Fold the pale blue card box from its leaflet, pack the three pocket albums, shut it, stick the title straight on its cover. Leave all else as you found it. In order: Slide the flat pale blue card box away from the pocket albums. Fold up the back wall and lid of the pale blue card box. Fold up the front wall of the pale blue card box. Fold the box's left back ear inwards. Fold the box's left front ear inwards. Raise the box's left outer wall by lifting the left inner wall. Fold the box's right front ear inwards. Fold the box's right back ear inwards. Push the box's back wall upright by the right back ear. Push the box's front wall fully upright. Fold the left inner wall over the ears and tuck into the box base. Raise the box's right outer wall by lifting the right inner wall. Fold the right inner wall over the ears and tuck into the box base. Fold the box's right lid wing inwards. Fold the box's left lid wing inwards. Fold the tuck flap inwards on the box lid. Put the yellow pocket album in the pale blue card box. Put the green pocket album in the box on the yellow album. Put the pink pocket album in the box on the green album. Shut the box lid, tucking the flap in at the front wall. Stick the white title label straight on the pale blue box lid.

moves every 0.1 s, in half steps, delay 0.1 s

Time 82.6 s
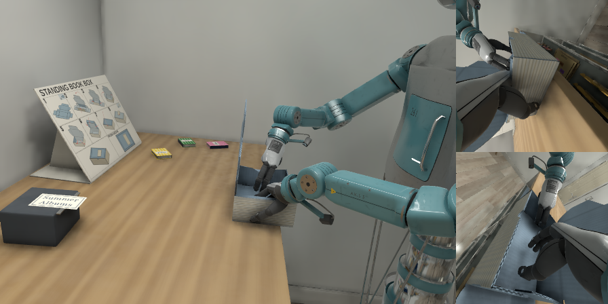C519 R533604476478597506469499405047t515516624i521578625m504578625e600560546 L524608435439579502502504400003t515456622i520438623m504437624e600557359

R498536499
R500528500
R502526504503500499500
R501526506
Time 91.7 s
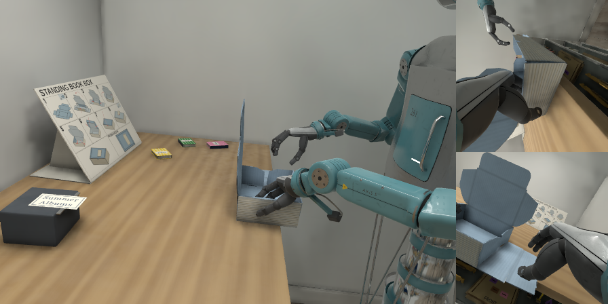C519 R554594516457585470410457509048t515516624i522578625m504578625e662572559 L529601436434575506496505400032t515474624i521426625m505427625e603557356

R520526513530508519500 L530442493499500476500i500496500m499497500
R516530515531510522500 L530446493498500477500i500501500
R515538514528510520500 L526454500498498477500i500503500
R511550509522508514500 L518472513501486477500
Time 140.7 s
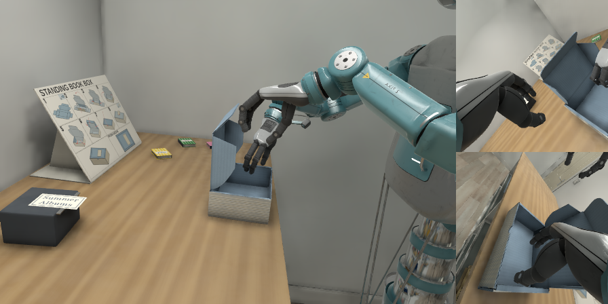C519 R528588480483598508447498415072t516503624i521590625m504591625e595553548 L520549424470595512586533462042t515482624i521424625m504425626e592534349

R539472536487532494500
R538476538486532496500
R538480538487532494500
R536480537487532494500
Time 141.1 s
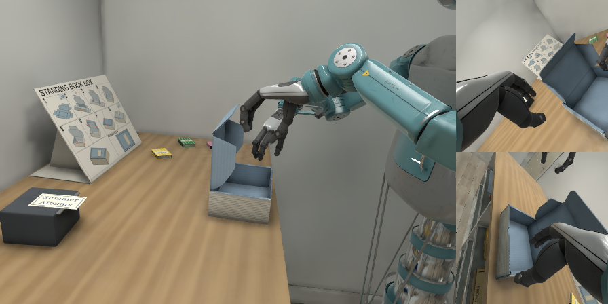C519 R537582488488599501428492431073t515503624i521590625m504591625e602554557 L521549424471595513587531461042t515482624i521424625m504425626e592534349

R534480536489530495500
R532482532490528496500
R520490520494516498500
R507498507497506498500
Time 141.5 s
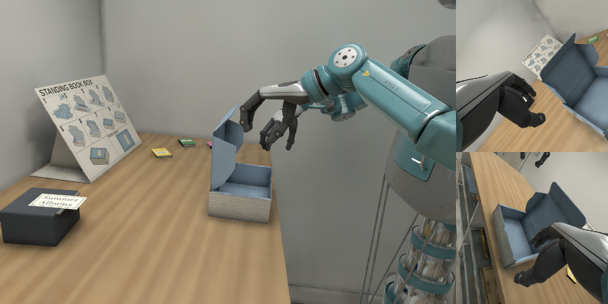C519 R544577495490599495415489449073t515503624i521590625m504591625e611555565 L521549424471595513587531462042t515482624i521424625m504425626e592534349

hold
hold
hold
hold
L502500501
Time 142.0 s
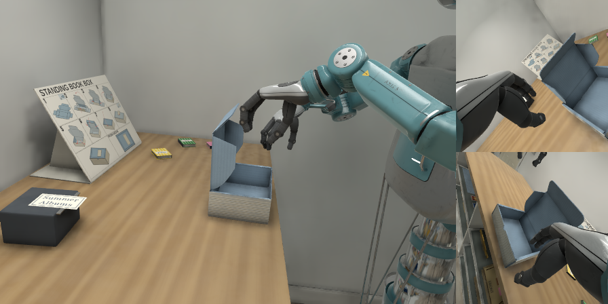C519 R544577495491599495415490449073t515503624i521590625m504591625e611555564 L521549424471595513587531462042t515482624i521424625m504425626e592534349

L504500500
hold
hold
hold
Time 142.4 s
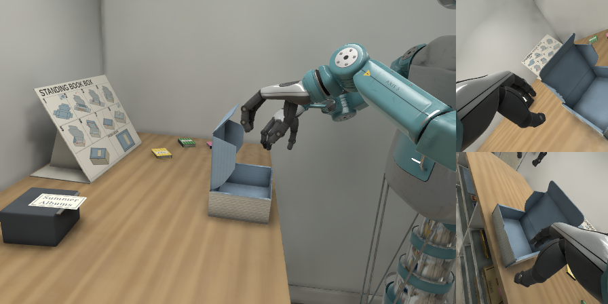C519 R544577495491599495415490449073t515503624i521590625m504591625e611555564 L521549424471595513587531462042t515482624i521424625m504425626e592534349

R500474500
R500444500
R498420499
R498408499
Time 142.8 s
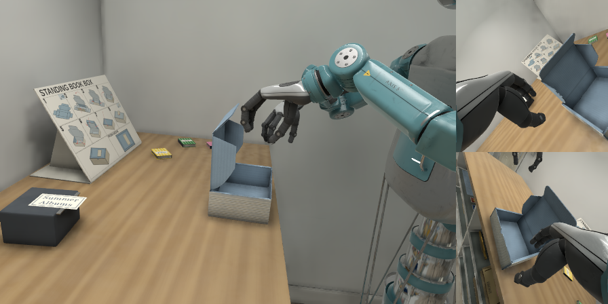C519 R544567495491599495415489449073t515503624i521590625m504591625e607552564 L521549424471595513587531462042t515482624i521424625m504425626e592534349

R500402500
R500402500
R500402500
R500406500
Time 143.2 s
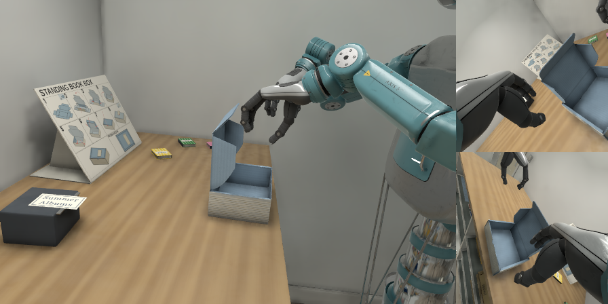C519 R544549495491599495415489449073t515503624i521590625m504591625e600545563 L521549424471595513587531462042t515482624i521424625m504425626e592534349

R500418500
R500434500
R500462500
hold
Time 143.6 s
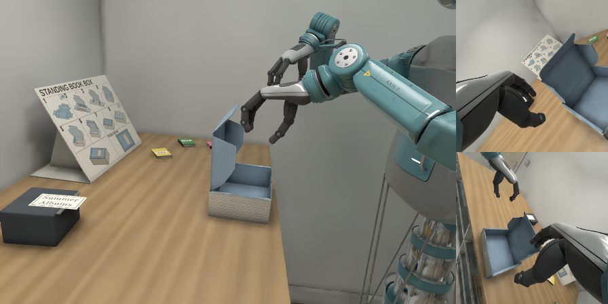C519 R544533495491599495415490449073t515503624i521590625m504591625e592535560 L521549424471595513587531462042t515482624i521424625m504425626e592534349

hold
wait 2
B500500501
B503496507
B508490519
